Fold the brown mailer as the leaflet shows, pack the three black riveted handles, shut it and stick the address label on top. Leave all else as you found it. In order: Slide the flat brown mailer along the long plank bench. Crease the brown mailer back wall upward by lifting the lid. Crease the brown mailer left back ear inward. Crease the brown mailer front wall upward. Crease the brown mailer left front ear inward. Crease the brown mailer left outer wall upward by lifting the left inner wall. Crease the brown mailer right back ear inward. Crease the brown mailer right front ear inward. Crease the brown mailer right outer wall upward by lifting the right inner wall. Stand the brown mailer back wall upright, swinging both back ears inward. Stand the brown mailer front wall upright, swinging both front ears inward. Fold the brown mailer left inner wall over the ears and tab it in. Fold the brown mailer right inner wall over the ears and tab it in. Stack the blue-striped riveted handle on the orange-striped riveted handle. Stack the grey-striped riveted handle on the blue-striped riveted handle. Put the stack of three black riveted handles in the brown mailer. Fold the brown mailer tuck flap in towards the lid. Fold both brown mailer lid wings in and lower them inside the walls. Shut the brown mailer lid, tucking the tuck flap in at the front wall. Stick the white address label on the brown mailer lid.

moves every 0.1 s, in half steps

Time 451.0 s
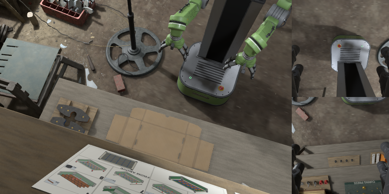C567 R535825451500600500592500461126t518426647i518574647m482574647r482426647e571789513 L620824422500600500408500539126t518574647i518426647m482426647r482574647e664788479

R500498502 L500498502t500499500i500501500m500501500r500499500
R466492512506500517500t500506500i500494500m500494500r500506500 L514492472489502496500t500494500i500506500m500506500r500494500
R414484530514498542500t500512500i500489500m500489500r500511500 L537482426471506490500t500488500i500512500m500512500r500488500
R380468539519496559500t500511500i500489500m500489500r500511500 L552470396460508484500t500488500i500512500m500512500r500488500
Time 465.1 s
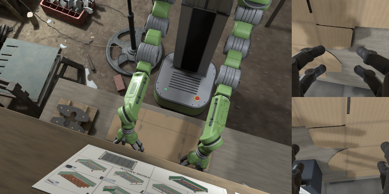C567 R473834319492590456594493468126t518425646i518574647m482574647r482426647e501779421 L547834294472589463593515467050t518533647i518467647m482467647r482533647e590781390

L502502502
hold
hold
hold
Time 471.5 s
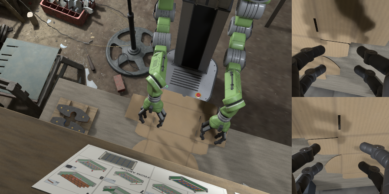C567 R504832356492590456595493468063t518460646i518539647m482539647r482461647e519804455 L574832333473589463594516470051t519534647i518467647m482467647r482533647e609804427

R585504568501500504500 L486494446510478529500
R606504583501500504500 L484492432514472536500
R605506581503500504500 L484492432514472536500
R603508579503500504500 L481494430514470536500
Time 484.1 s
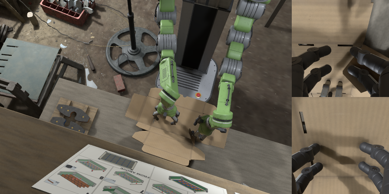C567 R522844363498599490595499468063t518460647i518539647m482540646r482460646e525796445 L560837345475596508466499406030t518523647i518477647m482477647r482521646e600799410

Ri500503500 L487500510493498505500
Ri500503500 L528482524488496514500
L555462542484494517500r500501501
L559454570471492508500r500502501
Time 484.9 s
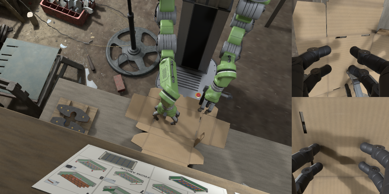C567 R522844363498599490595499468064t518461646i518540646m482540646r482460646e525796445 L569827374475590466473459413030t518523647i518477647m482477647r482522647e609818445

L466518622466498487500
L471542605468498491500
L478566582471498496500
R501522504 L487578546478500501500
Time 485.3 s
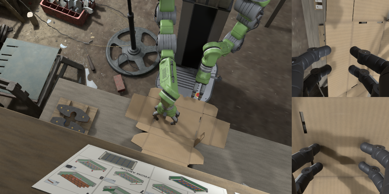C567 R522844363498599490595499468064t518461646i518540646m482540646r482460646e525796445 L563837393480581445472442424030t518523647i518477647m482477647r482523647e619830469

R501526504i500503501 L492574511484502502500
R501528504t500496501 L492562487488500504500
R499530504 L490546475492500503500
L487522466
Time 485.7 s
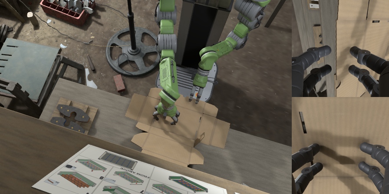C567 R522844363498599490595499468064t518460646i518540646m482540646r482460646e525796445 L562848390478577440473436428030t518523647i518477647m482477647r482523647e627833475

L484500462502500500500
L488480472512500496500
L491464483523500492500
L491452483529500490500
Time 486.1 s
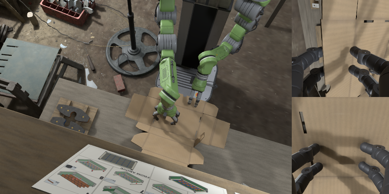C567 R522844363498599490595499468064t518460646i518540646m482540646r482460646e525796445 L560844386481583448471445422031t518523647i518476647m482475647r482523647e618832468

L490444475531500489500
L484442460527500490500
Rt500496502 L480444448523500490500i500505499m500505499
Ri500504502 L477456439517500493500i500507499m500507499
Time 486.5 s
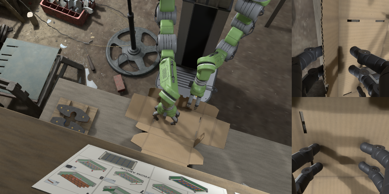C567 R522844363498599490595499468064t519461647i518540646m482540646r482460646e525796445 L557833378487592464468462413035t518523647i518472648m482472647r482523647e605823451

R501530506 L476472435512500496500i500508499m500508499
L476488437i500509498m500509498
L479500442498500500500i500509498m500509498
Ri500504501 L491494457497500505500i500509498m500509498
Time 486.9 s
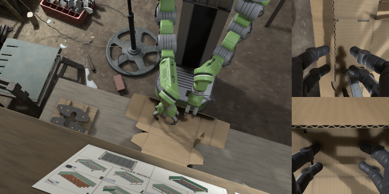C567 R522844363497599490595499468063t519460647i518540647m482540646r482460646e525796445 L553832366488594467467465412031t518523647i518475647m482476647r482523647e598817439

L510480472497500507500i500509498m500508498
R501530506 L539464492501500508500m500507498
R501528506t500495500 L568454506505500507500
R501524506 L593460514511500506500i500504499m500501500
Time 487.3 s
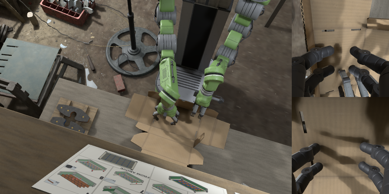C567 R522844363498600490595499468064t519460647i518539647m482540646r482460646e525796445 L563824365482593469469465411024t518523647i518483645m482483645r482523647e601814437

R499522506 L606474518513500504500i500497501m500496502
L613492511514500500500i500495501m500494502
L611510499515502494500i500494501m500495501
Ri500505500 L609526486516502485500
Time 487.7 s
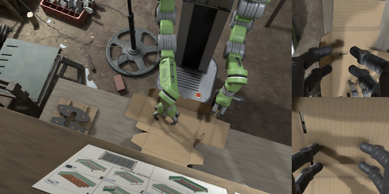C567 R522844363498599490595499468064t519460647i518540647m482540646r482460646e525796445 L586823366483596479468474409028t518523647i518478646m482478647r482523647e611808440

L600534479515500481500
L564524484510500486500
Rt499495501 L525510494
Ri500505501
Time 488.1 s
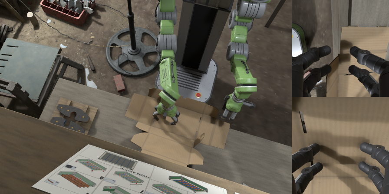C567 R522844363498599490595499468064t518460646i518540646m482540646r482460646e525796445 L598827363490598485466482407030t518523647i518477646m482477647r482523647e614805438

hold
hold
hold
Re499512508 L498534502502500500500e501520508
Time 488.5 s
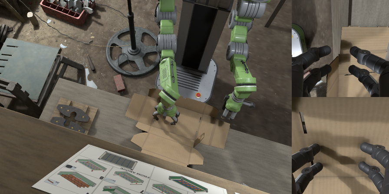C567 R522844363498599490595499468064t518460647i518540646m482540646r482460646e525796445 L598828363491598485466482407030t518523647i518477646m482477647r482523647e614805438

L495568505
L483574509502500502500e501536518
L471552508503500506500e499514518
L462530504503500508500e497500505
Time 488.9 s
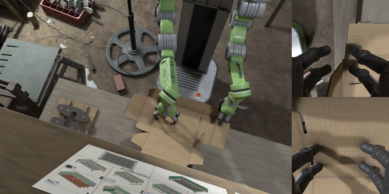C567 R522844363498599490595499468064t518460647i518540646m482540646r482460646e525795445 L594841365488598487467484407030t518523647i518477646m482477647r482523647e614811441

L456512492504500512500e494498489
Rt500494501 L459500472502500514500e494494471
L467494456502500514500e494490458
Ri500504501 L469490452502500514500e493484455
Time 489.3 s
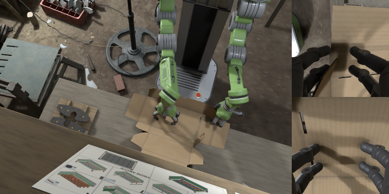C567 R522844363498599490595499468064t518460647i518540646m482540646r482460646e525795445 L586841358479597490468483407030t518523647i518477646m482475647r482523647e612810436

L461484455502498514500
L451482469502498512500m500503500
L441482485502500512500m500503499
Rt500495500 L438486503503500510500m500504499
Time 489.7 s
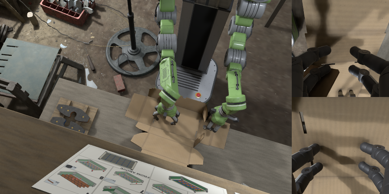C567 R522844363498599490595499468064t518460647i518540647m482540646r482460646e525795445 L575838353471595492470483406030t518523647i518477646m482476647r482523647e610806428

L440490517503500508500
L444498531500500502500
L451506538m500502500
L469498523498500500500m500501500
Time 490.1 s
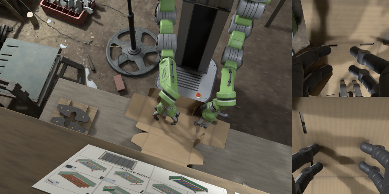C567 R522844363498599490595499468064t518460646i518540646m482540646r482460646e525795446 L565838359470595492470483406030t518523647i518477646m482479646r482523647e607806431

L486484498496500503500
Rt501495501 L503466465497498507500m500499500
L514456445500498510500
L512466458499498508500m500498501
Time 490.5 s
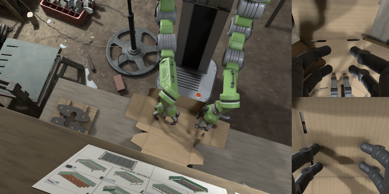C567 R522844363498599490595499468064t519460646i518540646m482540646r482460646e525795446 L565831351465593491472480406030t518523647i518477646m482479646r482523647e606803426

hold
hold
Rt500495501 L498498502500500500500m500499500
hold
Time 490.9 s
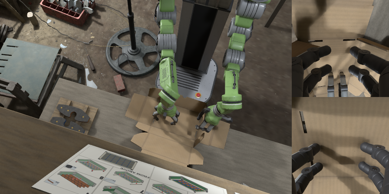C567 R522844363498599490595499468064t519460646i518540647m482540646r482460646e525795446 L566830351464593491472480406030t518523647i518477646m482477647r482523647e607802425

hold
L527472504504476497500t500502500i500498500m500498500r500502500
L555450506509452495500t500508500i500492500m500492500r500508500
L571456512512436498500t500513500i500487500m500487500r500513500
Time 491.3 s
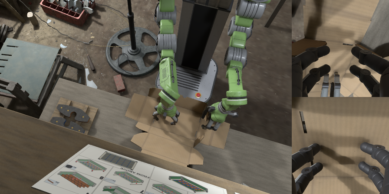C567 R522844363498599490595499468064t519460646i518540647m482540646r482460646e525795446 L573824351468594487493484402038t518527647i518473646m482473647r482527647e608799426

L569482516513430504500t500515500i500485500m500485500r500515500
L563504517515428506500
L557516516519430503500
L551530517523432503500
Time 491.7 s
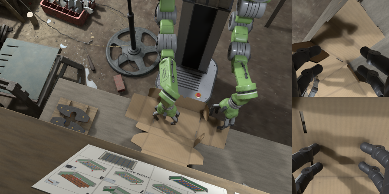C567 R522844363498599490595499468064t519460646i518540647m482540646r482460646e525795446 L587825354473595482543496410063t518540647i518461646m482461647r482539647e613798433

Rt500495501 L547538517525432504500
L545540515527432504500
Ri500503501 L543540516529432504500e511506506
L545542515529432504500e512510502
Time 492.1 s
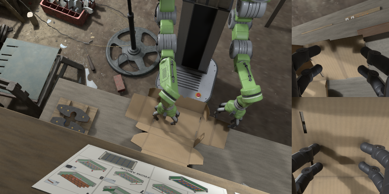C567 R522844363498599490595499468064t518460646i518540647m482540646r482460646e525796445 L596833358477597489581513442064t518540647i518460646m482460647r482539647e616798437

L540546512527438504500e512510502
L527550506519460503500
L510556502513482504500
Rt500496501 L496548501509496505500
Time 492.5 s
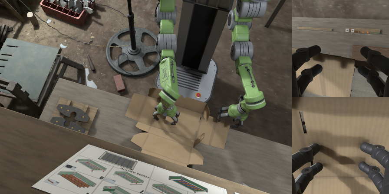C567 R522844363498599490595499468064t518460647i518540647m482540646r482460646e525796445 L601844359476597496592522467064t518540647i518460646m482460647r482539647e618801436

L488536502507500505500
L479520507503502506500
L473506510501500506500
L473488510501500506500
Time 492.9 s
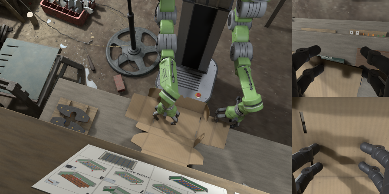C567 R522844363498599490595499468064t518460647i518540647m482540646r482460646e525796445 L598848360472596499591526467064t518540647i518460646m482465646r482540647e618803436

L477470508499500504500m500496500
L480452503497500505500
L482440501497498507500e500480498
L480430499495498509500e499484496
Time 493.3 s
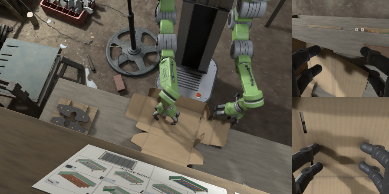C567 R522844363498599490595499468064t518460647i518540647m482540646r482460646e525795445 L594837361468595496590530468064t518540647i518460646m482460646r482541647e617799437

L471424498494498513500r500499499e499486494
L458420500494498517500e497488492
L443418500495496521500r500498499
L428424503495494523500
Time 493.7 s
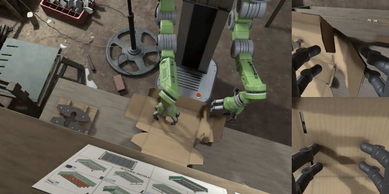C567 R522844363498599490595499468064t518460647i518540647m482540646r482460646e525796445 L584821360456589491586539469064t518540647i518460646m482460646r482542646e617797436

L412434509495494523500r500497500
Rt500497501 L403450517497496519500
L398466523496498515500r500499500
L401486527498498512500r500501500
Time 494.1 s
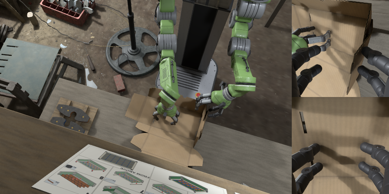C567 R522844363498599490595499468064t518460647i518540647m482540646r482460646e525796445 L564811364446583487582549470065t518542647i518460646m482460646r482539646e613795438

L413500529t500498499
L449496522499498504500
L488482512494498501500t501497499
L523452505489496496500t501497500
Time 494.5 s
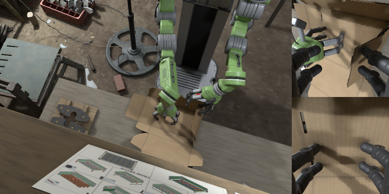C567 R522844363498599490595499468064t518461647i518540647m482540646r482460646e525796445 L556809368445582484582549470064t519541646i518460646m482460646r482540646e610797441

L538432500486496488500
Rt500496500 L530446499490496489500t500498500
Lt500498500
Lt499500500
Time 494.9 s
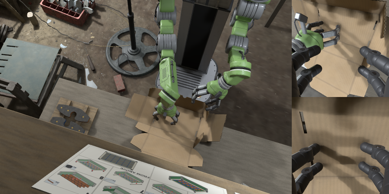C567 R522844363498599490595499468064t518460646i518540647m482540646r482460646e525796445 L561800367449584478585543469062t519538646i518460646m482460646r482540646e610794440

Lt500501500
hold
Rt500497501i500502500m500499500r500501500
Rt500505501i500495500m500494500r500506500e501512508 L491522483500502488500e486510474
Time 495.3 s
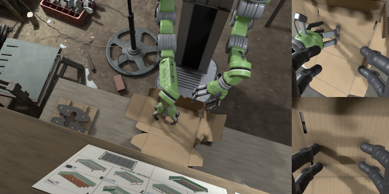C567 R522844363498599490595499468064t518461646i518540647m482539646r482461646e525796445 L561800367450584479585543469063t519539646i518460646m482460646r482540646e610794440

Rt500511500i500488500m500488500r500512500e501510508 L481554454504504471500e466508447
R491500505t500512500m500488500r500512500 L472580435504506459500e452498436
R477466508500502498500t500512500m500488500r500512500 L472586435506506457500e447496441
R465436509498512498500t500507500i500489500m500495500r500505500 L475590455504504461500
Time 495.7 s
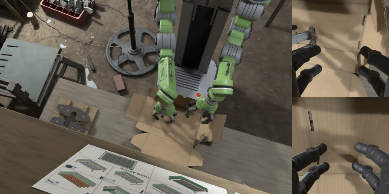C567 R519840364498600490594499467042t518472647i518530647m482526646r482474647e524794446 L557817354474595485592519467063t519539646i518460646m482460646r482540646e602794428

R461424512497524496500t500505500i500495500m500495500r500505500 L479588479505502469500
R462442514497538492500t500504500i500495500e480474499 L483590494506502475500e480516489
R461462512498554488500t500507498i500491497m500490497r500510497e478480503 L484590498507502477500e470524488
R463480510498564488500t500517494i500475491m500475491r500525491e478482503 L486582500505502481500e474528490
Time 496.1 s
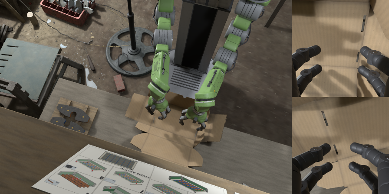C567 R511830366501599489579492439026t518479646i518521645m482519645r482481645e520788447 L553836353492599490594504465063t519539646i518460646m482460646r482540646e595797424

R461486508498566486500t500503499i500495499m500496499r500504499e479482507 L488566500502500488500e483526496
R461484510498566486500t500495502i500506503m500508503r500492503e479484507 L492550501e494522503
R463484512498566486500i500513505e481486509 L497540505e499522506
R465484511498566486500e481486509 L499528506e501516504
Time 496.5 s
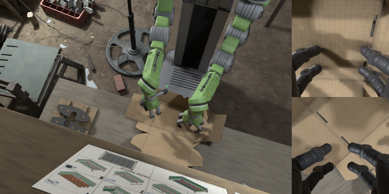C567 R503826368505599486541485410027t518478646i518521646m482521646r482479646e516785450 L552844352495599490594501466063t519540646i518461646m482460646r482540646e592801423

R465484509498566486500e483488509 Lt499500501e500514502
R465486507500566486500
R462488506500566486500
R462486506498566488500e485502508 Li500498502e503510506
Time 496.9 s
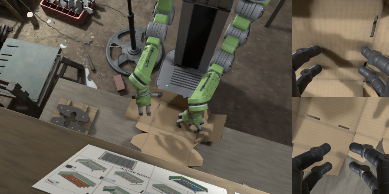C567 R495823370507598482493482402030t518477647i518523647m482523647r482477647e512782452 L551844352496599490594500466063t518541646i518461645m482460646r482540646e592802423

R465486507498566488500e486504512
R475488506499550490500e489500508 Li500497502
R488492502499524494500
Li500496502
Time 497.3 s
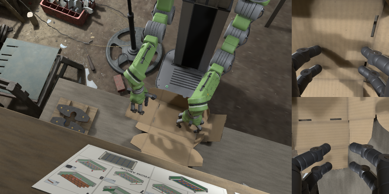C567 R491821371507597479464483408030t518477647i518523647m482523647r482477647e510782454 L551844352496599490594500466063t518541646i518462646m482460646r482540646e592801423

hold
Lt500498501
Li500495502
hold
R502502498 Li500495502
hold
Li500494502
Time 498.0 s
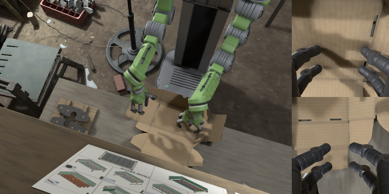C567 R491822370507597479464483408030t518477647i518523647m482523647r482477647e510782454 L552844352496599490594501466063t519540647i518461647m482460646r482540646e592801423

hold
hold
R473520468 Lt499499500
R444540438 Li500493502
R436554425502500500500
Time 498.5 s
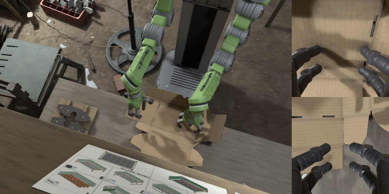C567 R486825364507598479465483408030t518477647i518523647m482523647r482477647e506782448 L552844352495599490594501466063t518540647i518461647m482460646r482540646e592801423

R447558433504500497500
R475562453509498495500 Li500493501
R502562473513496492500 Li500492501
R529544490512496488500
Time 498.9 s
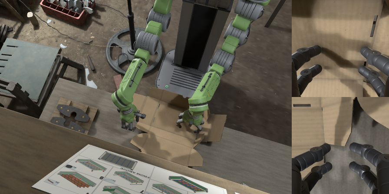C567 R480838354512598487466492407030t518477647i518523647m482523647r482477647e500778435 L552844352495599491594501466063t518540647i518461647m482460646r482540646e592801423

R545520501508498485500
R544502522504500487500
R535496545502500488500
R532488554500498490500 Li500492501
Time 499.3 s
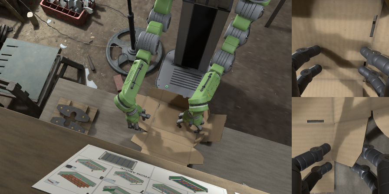C567 R488840359521597491466498406032t518477647i518525647m482523647r482477647e502778437 L552844352496599491594501466063t518539647i518461646m482460646r482540646e592801423

R536486551499498492500
R548486539499500492500i500497499
R560490525i500496499
R566490506
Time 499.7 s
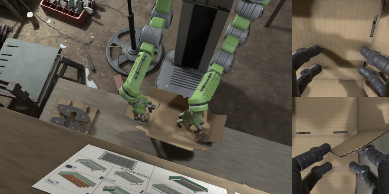C567 R498837367526596489466499406032t518477647i518525647m482523647r482477647e507781446 L552844352496599490594501466063t518540647i518461646m482460646r482540646e592801423

R565494488502498502500i500495499 Li500491501
R558504471503498504500
R548514467503500504500 Li500491501
R521504493494502499500 Li500491502
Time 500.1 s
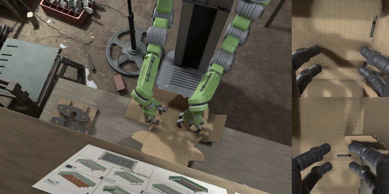C567 R510838363524597491466500406028t518477647i518521646m482523647r482477647e512780443 L552844352496599490594501466063t518539646i518460646m482460646r482540646e592801423

R496488529485504494500 Li500491502
R475470560479506495500i500501500 Lt500501500i500491502
R465456578477506497500i500502500 Lt500501501
R461448589478506503500i500502501
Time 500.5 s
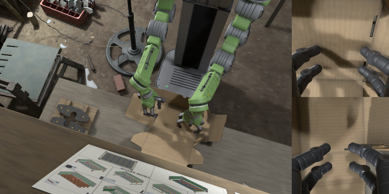C567 R507832373526594477463488408028t518477647i518521646m482523647r482477647e513785460 L552844352495599491594501466063t518540646i518461646m482460646r482540646e592801423

R457450593484506513500 Lt500501501
R454470596500502524500
R454496594515500532500i500501500
R460526583521500533500
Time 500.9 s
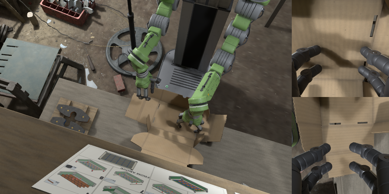C567 R498825392511596473463478410030t518477647i518523647m482523647r482477647e516796475 L552844352496599490594501466063t518540647i518461647m482460646r482540646e592801422

R468548568523498529500 Li500489501
R486568541517498518500
R504578516509500505500
R527558494501500496500
